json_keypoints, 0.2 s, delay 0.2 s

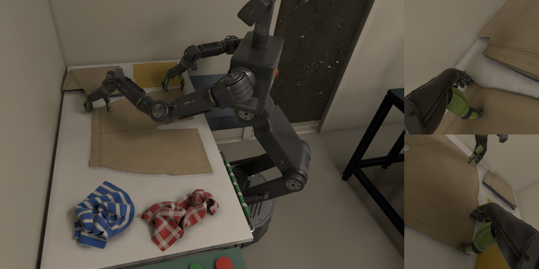R 441 -105 817, 0 1 -100, 84 55 0, 70, tips 15 4 125, 21 89 126, 4 90 125, -12 90 122, -27 91 109. L 694 211 817, 0 0 -100, -97 -24 -1, 70, tips 15 -5 125, 21 -89 126, 4 -90 125, -12 -90 121, -27 -91 109. Base. Camera -129 1203 1759, 21 -72 -66, -94 -34 6
{"right": {"points": [440.7, -105.6, 936.9, 402.7, -129.5, 816.8, 478.3, -80.0, 817.0], "thumb": [15.1, 3.9, 124.5], "index": [20.9, 89.0, 125.8], "middle": [4.2, 89.6, 125.2], "ring": [-12.3, 90.3, 121.6], "little": [-27.2, 90.9, 108.6]}, "left": {"points": [693.2, 210.5, 937.2, 650.2, 200.1, 817.0, 737.3, 221.8, 817.5], "thumb": [15.2, -4.6, 124.5], "index": [20.9, -89.1, 125.8], "middle": [4.2, -89.6, 125.2], "ring": [-12.3, -90.2, 121.5], "little": [-27.3, -90.9, 108.6]}, "base": [0.0, 0.0, 0.000]}

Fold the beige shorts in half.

{"right": {"points": [440.4, -106.0, 932.4, 402.6, -129.3, 812.3, 477.4, -80.3, 812.6], "thumb": [15.1, 4.9, 124.5], "middle": [4.1, 89.0, 125.2], "ring": [-12.4, 90.8, 121.6], "little": [-27.3, 92.1, 108.5]}, "left": {"points": [692.6, 210.3, 931.2, 649.6, 200.0, 811.0, 736.7, 221.7, 811.4], "thumb": [15.3, -5.1, 124.8], "index": [20.9, -89.0, 125.8], "middle": [4.1, -89.9, 125.2], "ring": [-12.3, -90.8, 121.5], "little": [-27.4, -92.0, 108.5]}, "base": [-0.1, 0.0, 0.000]}
